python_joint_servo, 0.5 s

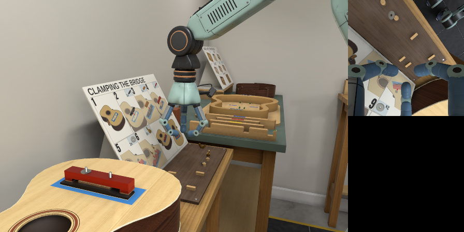R joints 8 11 100 2 58 -117, 448 -63 119, 0 1 -100, -31 95 1, 30, tips 0 -23 132, 20 12 132, -19 11 132. Torso joints 154. Base. Camera 225 628 354, 33 -91 -24, -94 -35 2
arm.servo_j([0.147, 0.195, 1.739, 0.042, 1.017, -2.047])
arm.gripper.move(0.030)
arm.move_thumb(0.000, -0.023, 0.132)
arm.move_index(0.020, 0.012, 0.132)
arm.move_middle(-0.019, 0.011, 0.132)
torso.move(0.154)
base.move(0.000, 0.000, 0.000)

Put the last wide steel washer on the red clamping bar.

arm.servo_j([0.357, 0.265, 1.857, 0.091, 0.842, -2.442])
arm.gripper.move(0.029)
arm.move_middle(-0.020, 0.012, 0.132)
